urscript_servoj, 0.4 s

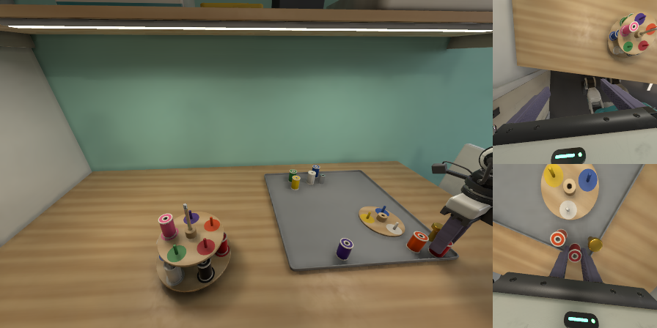R joints 84 105 -87 93 -89 88 -13, 280 -627 39, 0 0 -100, 2 -100 0, 29. L joints 146 53 -113 104 -53 105 -131, 370 269 297, 0 0 -100, 0 -100 0, 128. Torso joints 278. Base. Head -20 30. Camera 155 -31 472, 81 -29 -50, -34 -94 0
servoj([1.4735, 1.8287, -1.5150, 1.6237, -1.5491, 1.5322, -0.2255]) # right
rq_move(198) # right
servoj([2.5451, 0.9172, -1.9686, 1.8074, -0.9261, 1.8326, -2.2817]) # left
rq_move(0) # left
set_torso([0.278])
set_base([0.000, 0.000, 0.0000])
set_head([-0.3460, 0.5231])

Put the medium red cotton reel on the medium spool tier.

servoj([1.4918, 1.8252, -1.3989, 1.6211, -1.5472, 1.6659, -0.2221]) # right
rq_move(209) # right
set_base([0.000, 0.000, 0.0003])
set_head([-0.3441, 0.5245])
